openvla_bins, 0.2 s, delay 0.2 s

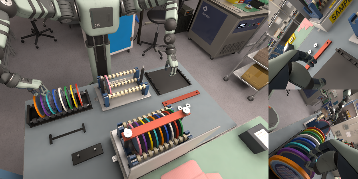R -456 26 690, 2 73 68, 92 -28 28, 4, tips 13 29 104, 20 45 105, 5 46 104, -8 34 55. L 221 -114 912, -9 63 77, -41 -73 55, 41, tips 12 -13 104, 20 -66 105, 5 -66 105, -8 -34 55. Base. Camera 734, 9 -63 -77

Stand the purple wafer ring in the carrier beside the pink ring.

129 123 122 128 128 128 0 128 128 128 128 128 128 128 128 128 128 128 128 128 128 128 128 128 128 131 128 128 128 128 128 128 128 128 128 128 128 128 128 128 128
